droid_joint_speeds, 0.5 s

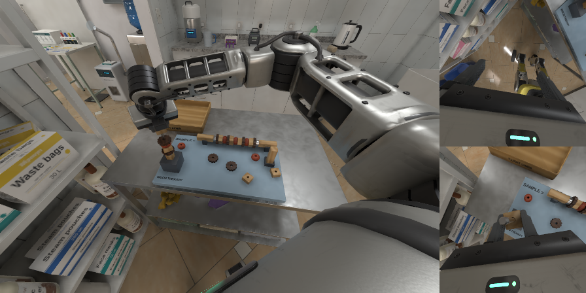R joints 95 19 -98 94 -117 75 77, 542 -24 240, 53 3 -85, 6 -100 0, 33. L joints -5 125 35 121 133 -93 44, 299 271 421, 0 0 -100, 0 -100 0, 110. Torso joints 453. Head -26 47. Camera 112 -35 546, 62 -30 -73, -44 -90 0

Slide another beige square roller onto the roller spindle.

[-0.10, -0.02, -0.10, -0.03, -0.12, -0.10, 0.08, 0.57, 0.00, 0.00, 0.00, 0.01, -0.01, 0.01, 0.00, 0.00, 0.004, 0.00, 0.00]
